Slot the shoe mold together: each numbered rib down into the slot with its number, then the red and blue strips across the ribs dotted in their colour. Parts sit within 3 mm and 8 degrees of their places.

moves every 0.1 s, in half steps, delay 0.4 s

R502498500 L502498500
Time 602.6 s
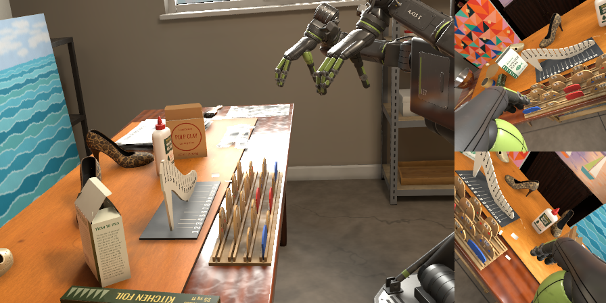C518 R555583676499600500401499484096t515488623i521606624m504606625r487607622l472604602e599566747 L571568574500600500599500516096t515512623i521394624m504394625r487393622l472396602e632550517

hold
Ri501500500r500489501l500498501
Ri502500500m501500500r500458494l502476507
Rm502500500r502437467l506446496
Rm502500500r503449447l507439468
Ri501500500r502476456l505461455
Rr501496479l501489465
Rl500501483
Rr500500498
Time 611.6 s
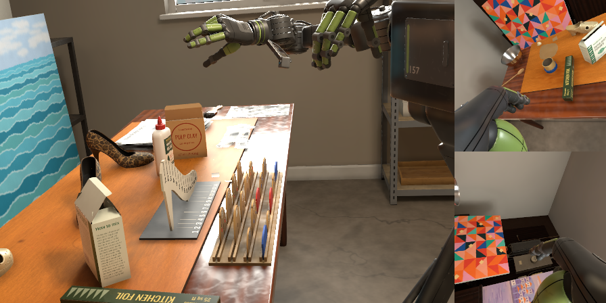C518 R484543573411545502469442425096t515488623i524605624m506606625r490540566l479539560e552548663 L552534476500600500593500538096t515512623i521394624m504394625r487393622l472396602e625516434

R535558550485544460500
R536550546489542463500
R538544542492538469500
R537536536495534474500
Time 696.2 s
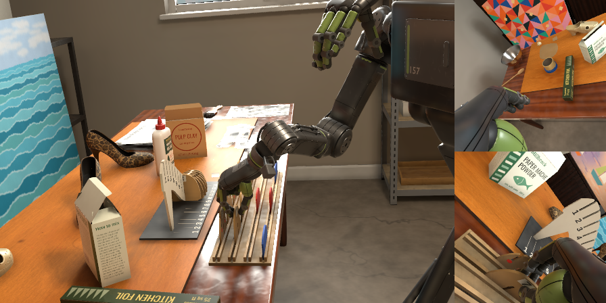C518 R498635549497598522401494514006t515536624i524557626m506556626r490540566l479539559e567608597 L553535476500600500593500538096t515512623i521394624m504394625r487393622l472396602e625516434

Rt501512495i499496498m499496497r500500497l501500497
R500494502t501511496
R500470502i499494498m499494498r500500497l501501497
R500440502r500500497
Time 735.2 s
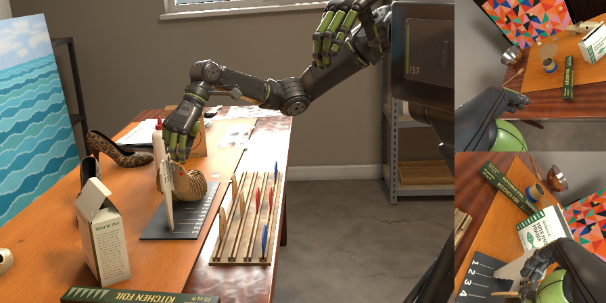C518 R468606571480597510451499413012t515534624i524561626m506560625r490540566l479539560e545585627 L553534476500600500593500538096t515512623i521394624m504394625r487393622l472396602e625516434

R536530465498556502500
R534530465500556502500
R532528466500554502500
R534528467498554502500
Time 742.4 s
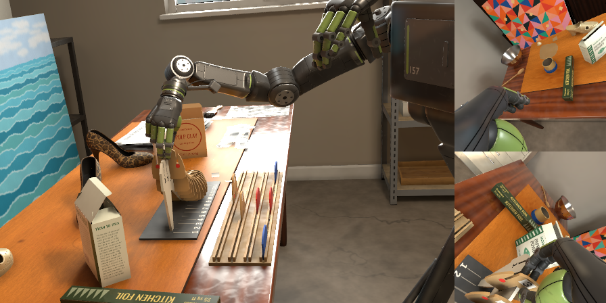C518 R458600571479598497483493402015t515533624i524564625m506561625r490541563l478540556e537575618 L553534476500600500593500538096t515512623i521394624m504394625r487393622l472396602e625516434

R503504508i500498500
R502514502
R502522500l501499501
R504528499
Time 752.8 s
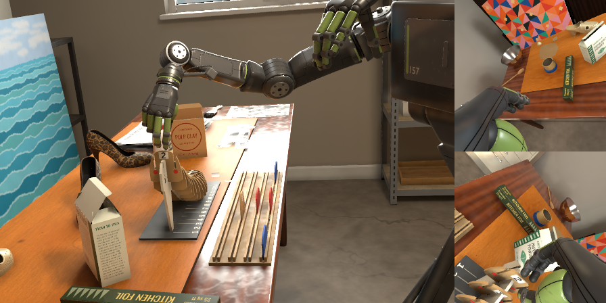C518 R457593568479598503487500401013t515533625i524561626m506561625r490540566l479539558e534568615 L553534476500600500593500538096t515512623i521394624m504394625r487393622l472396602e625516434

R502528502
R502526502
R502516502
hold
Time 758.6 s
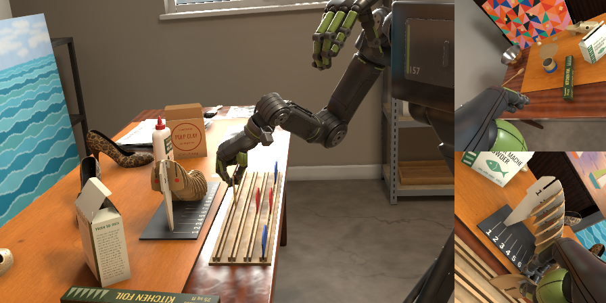C518 R496623575495598522400494502000t515540624i524553626m507555625r490540560l479540554e567608619 L553535476500600500593500538096t515512623i521394624m504394625r487393622l472396602e625516434

R452430484498444500500
R454428484498444500500r499501499l500501499
R454430484498446502500
R454430484498446502500
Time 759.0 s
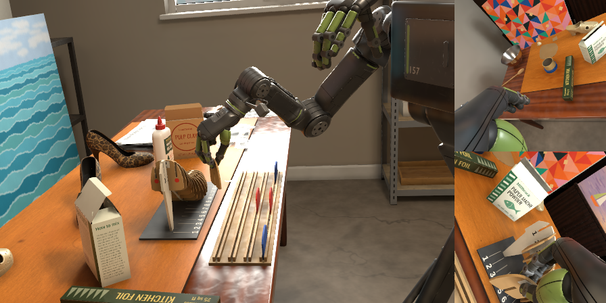C518 R485608570487598517407494462000t515540624i524553626m507555625r490541558l478541552e556599622 L553534476500600500593500538096t515512623i521394624m504394625r487393622l472396602e625516434

R454430484498446500500
R451430482498444500500
R449438480498444502500
R447464480498448502500
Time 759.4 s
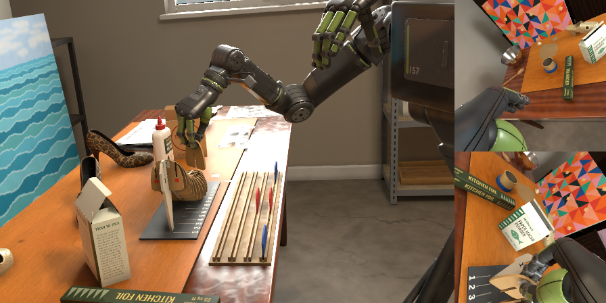C518 R474593566481598510431494428000t515540624i524553626m507555625r490542556l478542551e545587622 L552534476500600500593500538096t515512623i521394624m504394625r487393622l472396602e625516434

R452492484500456502500
R470520490500472502500
R492536497
R502530504
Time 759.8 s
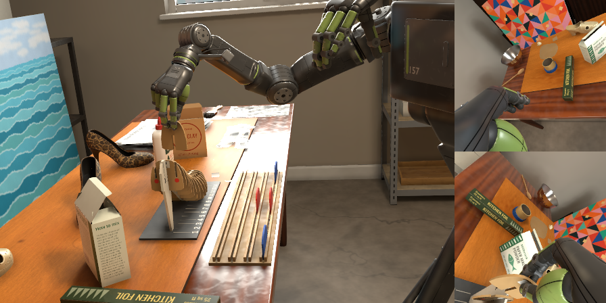C518 R463579562479598501465493406000t515540624i524553626m507555625r490543556l478542551e535571616 L552534476500600500593500538096t515512623i521394624m504394625r487393622l472396602e625516434

hold
hold
hold
R502498500
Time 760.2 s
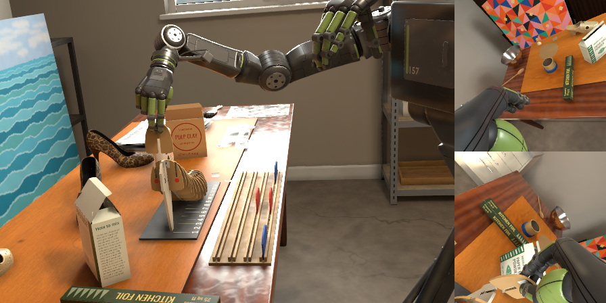C518 R456582559479598496487493401000t515540624i524553626m507555625r490543556l478542551e531562609 L552535476500600500593500538096t515512623i521394624m504394625r487393622l472396602e625516434

hold
R502500500500504498500
R502506498498510496500
R502518498498512496500t503512496
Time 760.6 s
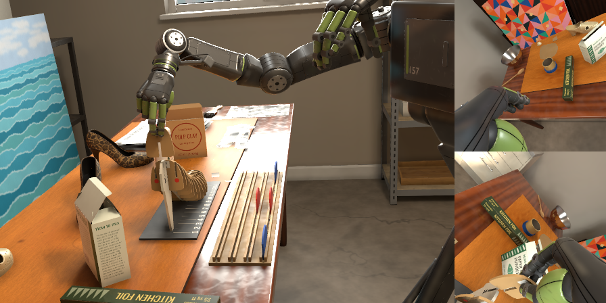C518 R456583559478598496487493401000t515540624i524553626m507555625r490543556l478542551e532564610 L553534476500600500593500538096t515512623i521394624m504394625r487393622l472396602e625516434

R502530500
R502540502
R502542500500500500500
R502542500
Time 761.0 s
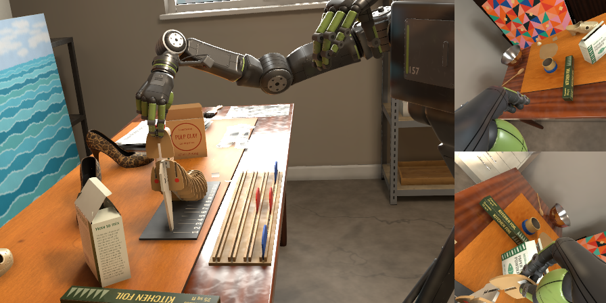C518 R456584559480598496483492402000t515540624i524553626m507555625r490543556l478542551e532564609 L552534476500600500593500538096t515512623i521394624m504394625r487393622l472396602e625516434

R502532502
R502526502
R502522502
R504518501
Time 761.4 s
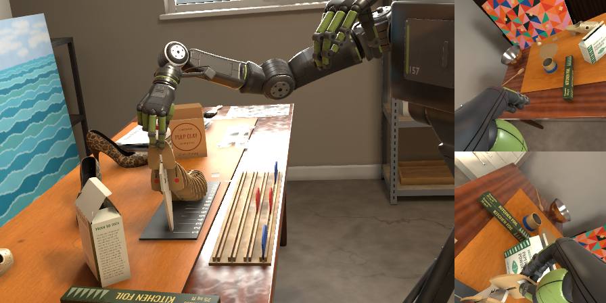C518 R456592559481598496480492402000t516540624i524553626m507555625r490543556l478542551e533568610 L553534476500600500593500538096t515512623i521394624m504394625r487393622l472396602e625516434

R502510500
hold
hold
hold
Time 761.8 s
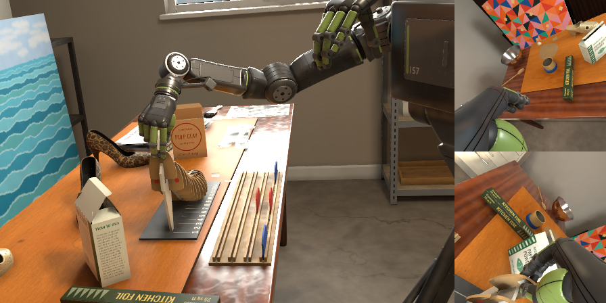C518 R456598559481598496480492402000t516540625i524553626m507555625r490543556l478542551e534571610 L553534476500600500593500538096t515512623i521394624m504394625r487393622l472396602e625516434

Rt501507498i499496498m500497499
Rt500501500i500499500m500499500
Rt500498500i500502500m500502500
Rt500496500i500504500m500504500
Rt500494500i501508500m500507500r500499502l500499501
Rt500493500i499507500m500505500r500499504l500499502
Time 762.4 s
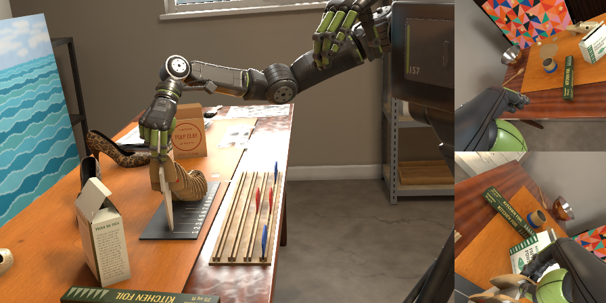C518 R456599559481598496480492402000t516539625i524553626m507555625r490543556l478542551e534571610 L553534476500600500593500537096t515512623i521394624m504394625r487393622l472396602e625516434

Rt500493500i499503500m500502500l501498505
Rt500493500r500499506l501499503
R504488501502498500500t500493501l501498505
R504464501508494501500r500499505
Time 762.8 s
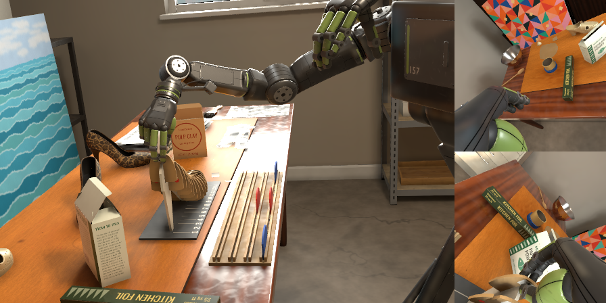C518 R456599558481598496480492402005t515538624i525558626m507559625r490542556l478542551e534571609 L553535476500600500593500538096t515512623i521394624m504394625r487393622l472396602e625516434

R503452506510492503500t500499500r500500502l501499504
R506466517510492503500t500503500r500500502
R507488521506494501500l500500501
R506500513
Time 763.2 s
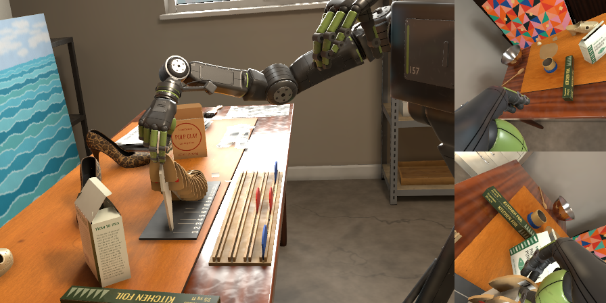C518 R456599558481598497481493402014t515532624i524561626m507561625r490541563l478540556e534571609 L553535476500600500593500538096t515512623i521394624m504394625r487393622l472396602e625516434

R503508506
R502516502
R502520500
R502522500502500500500
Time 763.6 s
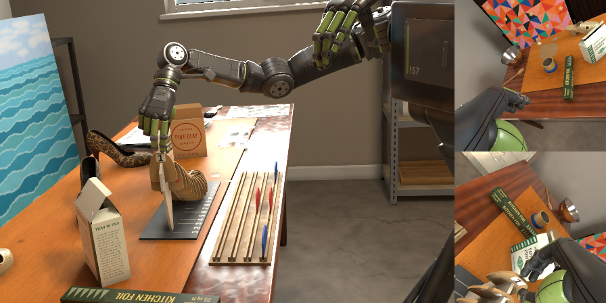C518 R456593561479598502486499401014t515532624i524561626m507561625r490540566l479539559e533567610 L553534476500600500593500538096t515512623i521394624m504394625r487393622l472396602e625516434

R502522502i500501499
R502524502
R502520502
hold
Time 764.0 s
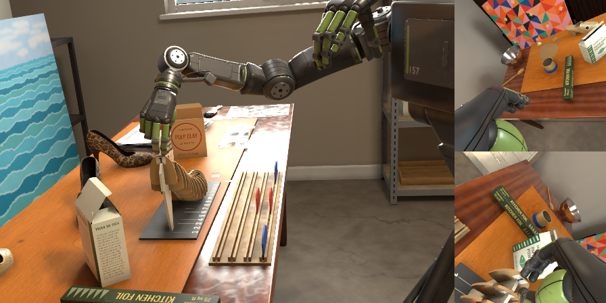C518 R456596562479598502486499401013t515533624i524560626m507561625r490540566l478539559e533568610 L553534476500600500593500538096t515512623i521394624m504394625r487393622l472396602e625516434

Ri501502501
Ri501503502
hold
R507500505500504500500
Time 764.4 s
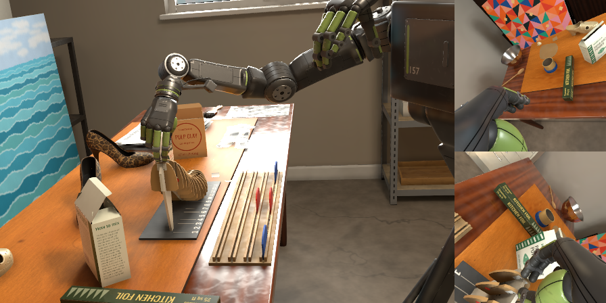C518 R456600561479598502486500401012t515533624i523559624m507561625r490540566l478539559e534570610 L553534476500600500593500538096t515512623i521394624m504394625r487393622l472396602e625516434

R519488510500512498500i501504502
R536486516498524498500
R557500523494538499500i500501500
R576522529494546497500i499498499
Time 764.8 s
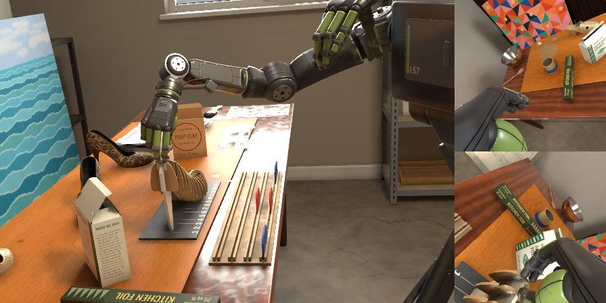C518 R456599561479598502486499401012t515533624i524559625m507561625r490540566l478539559e534570610 L553534476500600500593500538096t515512623i521394624m504394625r487393622l472396602e625516434

R583532532494550497500
R582534530492554497500
R582536528491554495500
R582538528491554495500
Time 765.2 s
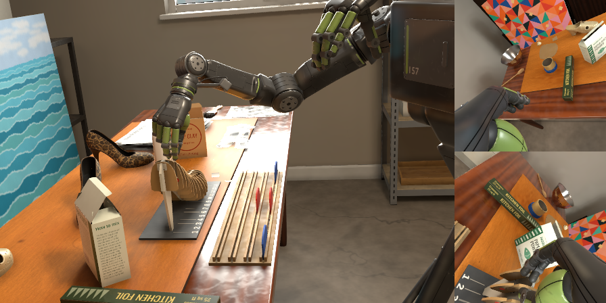C518 R465600566481598504465497406014t515533624i524562626m507561625r490540566l478539559e539579618 L552535476500600500593500537096t515512623i521394624m504394625r487393622l472396602e625516434

R584538530494556497500e577556520
R584538530494556497500
R584538530493554495500
R582538530493554495500
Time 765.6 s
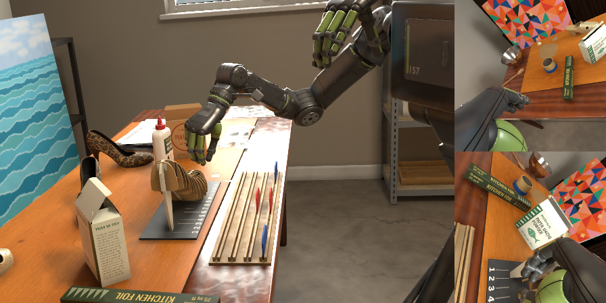C518 R483608572485599505431493428013t515533624i523561625m507561625r490540566l478539559e554594631 L553534476500600500593500538096t515512623i521394624m504394625r487393622l472396602e625516434

R582540530493554495500
R580542530494554497500
R576544529494554497500
R566548524494548497500
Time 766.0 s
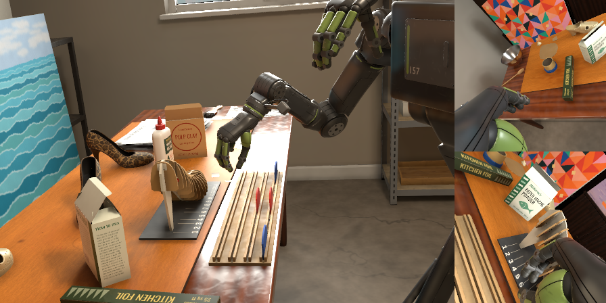C518 R501617579489599504408492462013t515533624i523561625m507561625r490540566l478539559e572606635 L553534476500600500593500538096t515512623i521394624m504394625r487393622l472396602e625516434

R542548515496534497500
R521540505498518496500
R508522501500508498500
hold
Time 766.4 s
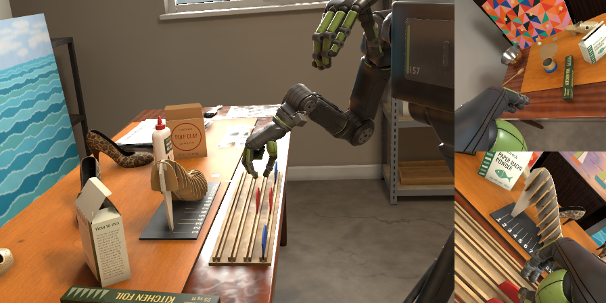C518 R518626585492600502400492501013t515533624i523561625m507561625r490540566l478539559e592613634 L553534476500600500593500537096t515512623i521394624m504394625r487393622l472396602e625516434

hold
hold
R500512502
R500526502500498500500
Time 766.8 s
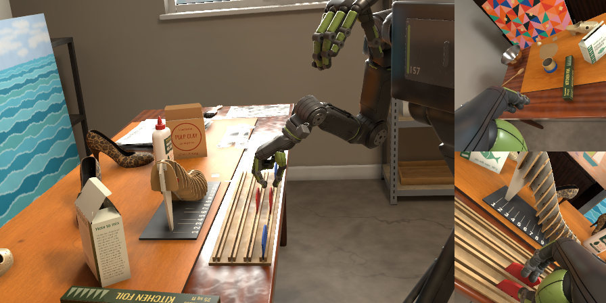C518 R522633586494600501401494514013t515533624i523561625m507561625r490540566l478539559e601616631 L552535476500600500593500538096t515512623i521394624m504394625r487393622l472396602e625516434

R502530502
R502526502t500504500i500495500m500495500
R502516500
Rt500504500i500495500m500495500
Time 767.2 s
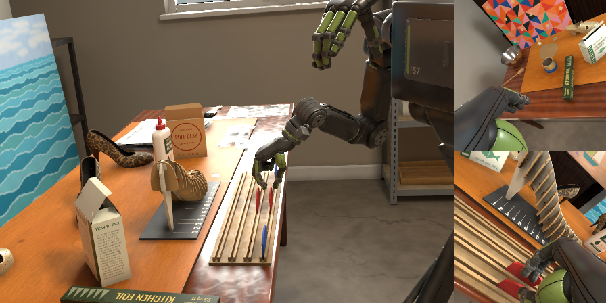C518 R522635586494600501401494514013t515533624i523561625m507561625r490540566l478539559e602616631 L553535476500600500593500537096t515512623i521394624m504394625r487393622l472396602e625516434

Rt500504500i500494500m500495500
Rt500504500i500495500m500495500
Rt500502500i500495500m500495500
Rt500506497i499497498m499498498
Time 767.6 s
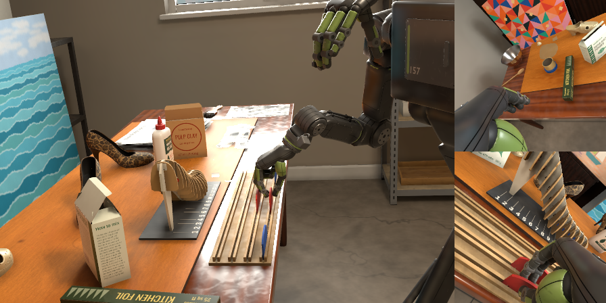C518 R522640586494600501401494513006t515536624i524556626m507557625r490540566l478539559e604616632 L553534476500600500593500538096t515512623i521394624m504394625r487393622l472396602e625516434

Rt501513495i498495497m499496497r500500497l501501498
R500494502t502519493i498493496m499495496
R500470502t502517494r500500497l501501497
R496442501m499493496r500500497
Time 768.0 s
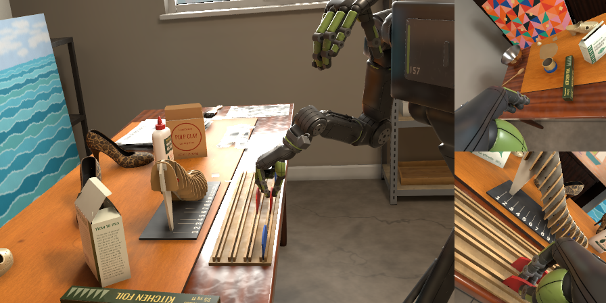C518 R522640586494600501401494513001t515537625i524553626m507553626r490540566l478539559e604616632 L553534476500600500593500538096t515512623i521394624m504394625r487393622l472396602e625516434

R475418495i498491496l500500498
R452404490r500500497l500500498
R429404483
R413416481r500501497l500501498
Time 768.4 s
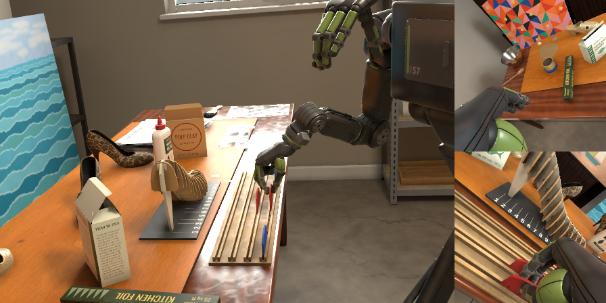C518 R522636586494600501401494513000t515539624i524553625m506554625r490540563l479540557e603616632 L553534476500600500593500538096t515512623i521394624m504394625r487393622l472396602e625516434

R402424478e385462454
R400430476r500501497l500501498e394454457
R400432476e404448458
R400432476
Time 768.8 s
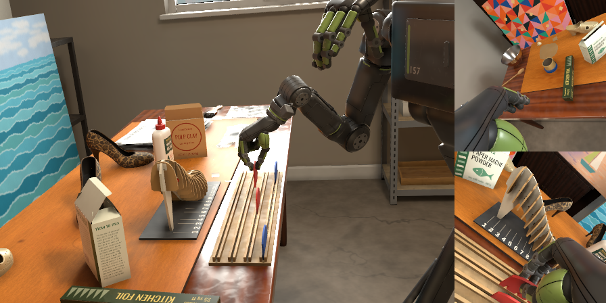C518 R510617583494600501401494514000t515539624i524553625m506553625r490540560l479540554e586615624 L553535476500600500593500538096t515512623i521394624m504394625r487393622l472396602e625516434

R398432477r500501499l500501499
R398434477499500504500
R398434477
R398436477
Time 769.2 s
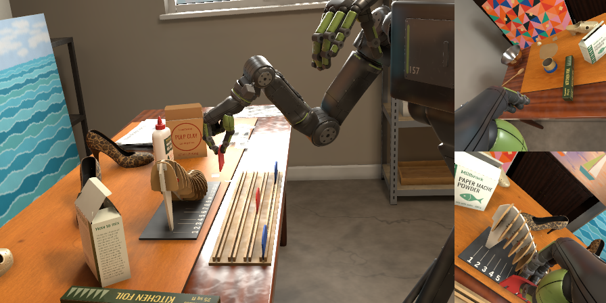C518 R488602578495600501401495514000t515539624i524553625m506553625r490541557l478541552e562605614 L552535476500600500593500538096t515512623i521394624m504394625r487393622l472396602e625516434

R404456478
R417480482
R448510490
R479530497
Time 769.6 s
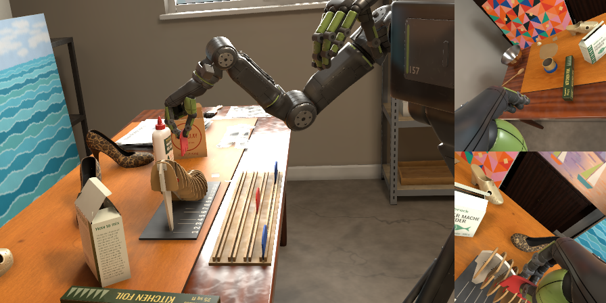C518 R466588573494600501401494514000t515539624i524553625m506553625r490542556l478542551e545589604 L552535476500600500593500538096t515512623i521394624m504394625r487393622l472396602e625516434

R496526501
R500510502
hold
hold
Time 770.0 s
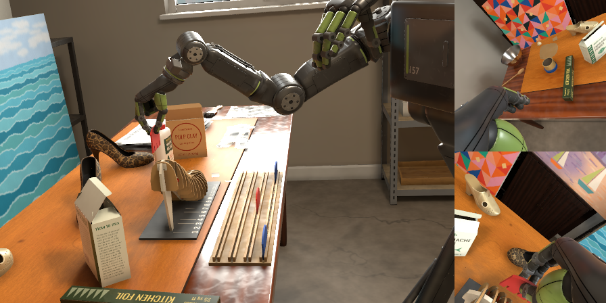C518 R451586569494600501401494514000t515539624i524553625m506553625r490542556l478542551e537576598 L552535476500600500593500538096t515512623i521394624m504394625r487393622l472396602e625516434

hold
hold
R502506498502504500500
R502514498506506497500
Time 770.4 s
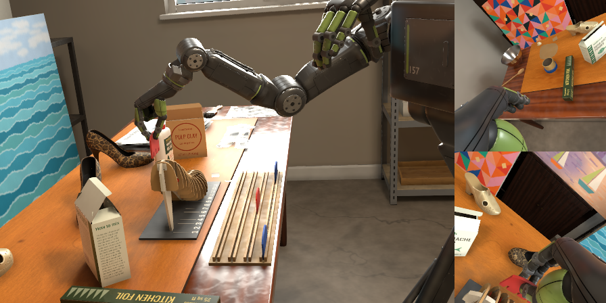C518 R450588569493600501401493514000t515539624i524553625m506553625r490542556l478542551e538577598 L553534476500600500593500538096t515512623i521394624m504394625r487393622l472396602e625516434

R502522498
R502528500502502498500
R504532501
R502530502
R502532502
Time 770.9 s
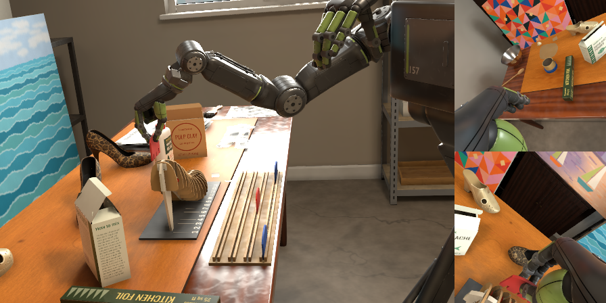C518 R450590569494600503401494516000t515539624i524553625m506553625r490542556l478542551e538577597 L553534476500600500593500538096t515512623i521394624m504394625r487393622l472396602e625516434

R502534502
R502522502
hold
hold
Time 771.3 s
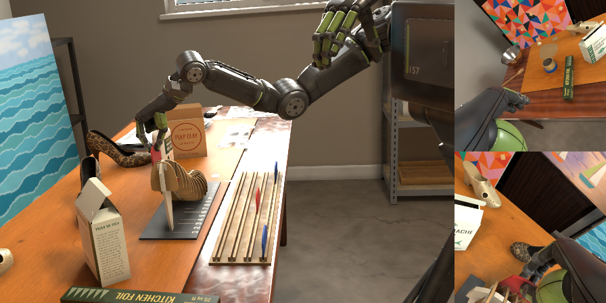C518 R450596569495600504402495517000t515539624i524553625m506553625r490542556l478542551e539579597 L553534476500600500593500538096t515512623i521394624m504394625r487393622l472396602e625516434

hold
R502500502500502500500
R502502502
R502506500
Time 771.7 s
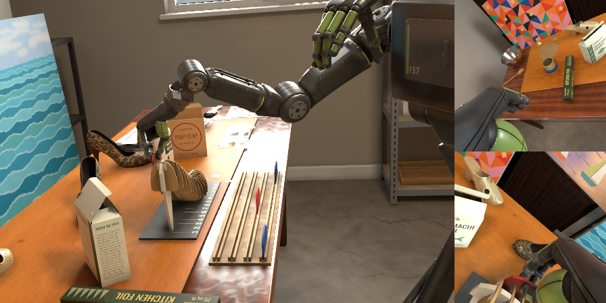C518 R450601569495600504402495517000t515539624i524553625m506553625r490542556l478542551e540581597 L553535476500600500593500538096t515512623i521394624m504394625r487393622l472396602e625516434

R502510500
R502510502
R500510502
hold
Ri497490496m500493497r500501499
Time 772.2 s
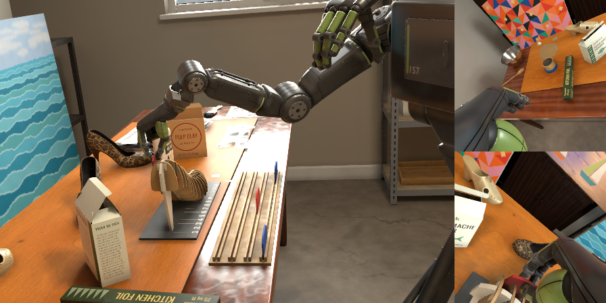C518 R450602569495600504402495518000t515539624i524553625m506553625r490542556l478542551e541582597 L553534476500600500593500538096t515512623i521394624m504394625r487393622l472396602e625516434

hold
hold
Rt501508497i499495498m500496498
Rt501500500i501500500m499500500r500499500
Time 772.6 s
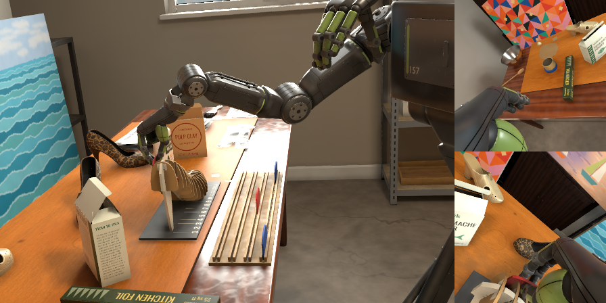C518 R450604569496600504402495517000t515539624i524553625m506554625r490542556l478542551e541582597 L553534476500600500593500538096t515512623i521394624m504394625r487393622l472396602e625516434

Rt500498500i501502500m499502500
Rt500496500i500504500m500504500
Ri500504500m500504500
Rm500503500
Ri500503500m500503500r500500503l500500502
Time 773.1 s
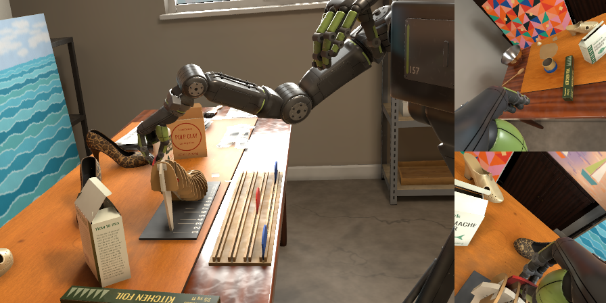C518 R450604569496600504402495517000t515538624i524553625m506554625r490543556l478542551e541582597 L553534476500600500593500538096t515512623i521394624m504394625r487393622l472396602e625516434

Rt500499500i500503500r500499503l501498505
R502486502498500498500r500498507l500499503
R502464502498498496500r500500504l501498505
R509458507495496495500r500499503
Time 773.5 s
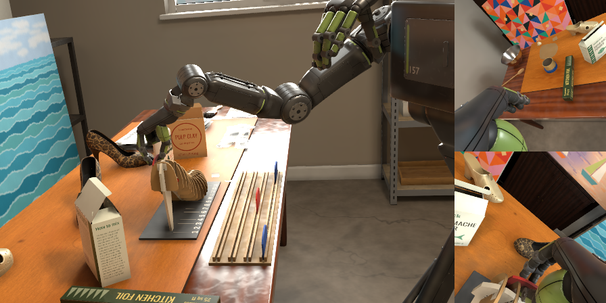C518 R450604569496600504402495517008t515535624i524557625m506558625r490542556l478542551e541582597 L552535476500600500593500538096t515512623i521394624m504394625r487393622l472396602e625516434

R524474517495496495500r500500502
R527492519496496497500l500500502
R516502512r500500502
R505506505500500500500r500500502l500500501
